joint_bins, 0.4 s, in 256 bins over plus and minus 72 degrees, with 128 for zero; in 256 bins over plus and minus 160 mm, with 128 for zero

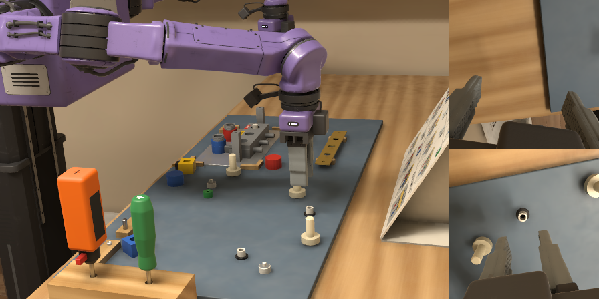R joints 97 33 71 65 -50 -94 58, 627 -240 89, 0 0 -100, 0 -100 0, 34. L joints 84 82 98 117 -53 -112 51, 430 363 136, 0 0 -100, -34 -94 0, 94. Torso joints 742. Base. Camera 898 -1375 558, -32 89 -34, 95 32 -7

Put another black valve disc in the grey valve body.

124 128 131 127 125 129 127 91 128 128 128 128 127 129 128 255 129 128 128 128
